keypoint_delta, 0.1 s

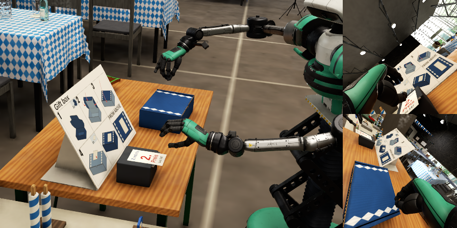R 38 658 1880, -14 98 -11, -78 -18 -59, 0, tips 15 41 124, 21 51 126, 4 50 125, -12 51 122, -28 90 109. L 42 670 1323, -79 57 21, 51 82 -26, 30, tips 15 -24 125, 21 -69 126, 4 -69 125, -13 -70 122, -27 -72 110. Base. Camera 811, 3 40 91, 100 -8 0

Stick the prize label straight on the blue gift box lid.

R499501500t500503499i500497499m500499500r500500500l500500500 L499501500500500499500500499t500500500l500501500 B496492531
